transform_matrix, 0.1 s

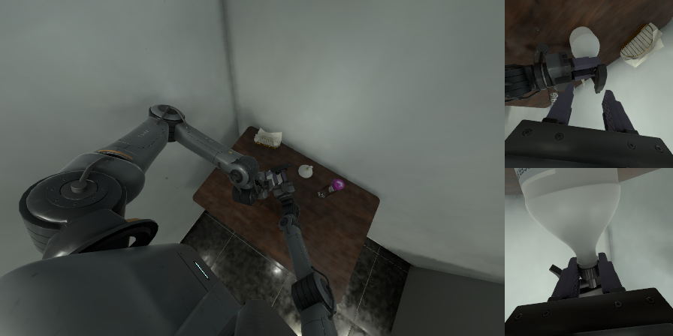R 501 153 924, 52 85 0, -85 52 0, 32. L 401 136 1045, 63 -1 -78, 52 75 41, 47. Base. Camera 200 39 1732, 26 25 -93, 70 -72 0
right matrix: 0.006 -0.853 0.522 0.501 0.001 0.522 0.853 0.153 -1.000 -0.005 0.004 0.924; gripper: 0.032
left matrix: -0.582 0.518 0.627 0.401 0.660 0.752 -0.008 0.136 -0.475 0.409 -0.779 1.045; gripper: 0.047
base: 0.000 0.000 0.000

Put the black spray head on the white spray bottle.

right matrix: 0.006 -0.853 0.521 0.499 -0.002 0.521 0.853 0.153 -1.000 -0.006 0.002 0.922; gripper: 0.050
left matrix: -0.629 0.578 0.520 0.433 0.657 0.753 -0.042 0.137 -0.416 0.316 -0.853 1.038
